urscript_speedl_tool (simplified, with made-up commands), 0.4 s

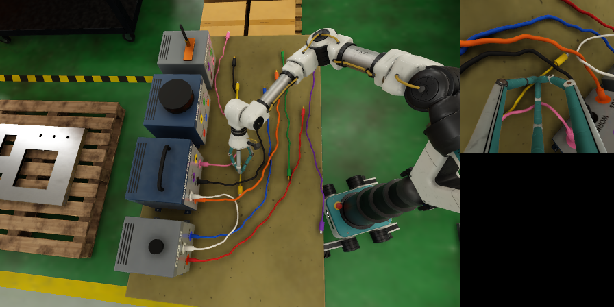R -84 1075 289, -5 87 -50, -90 -25 -35, 0, tips 0 -5 200, 4 3 201, -5 5 201. Base. Camera 1089, -11 94 32, 99 12 0

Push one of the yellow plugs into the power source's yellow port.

speedl(in_tool([-0.062, -0.039, -0.046, 0.00, 0.00, 0.00]), a=5)
rq_move(201)
set_thumb([0.000, 0.007, -0.003])
set_index([-0.008, -0.004, -0.006])
set_middle([0.008, -0.004, -0.005])
set_base([0.000, 0.000, 0.000])
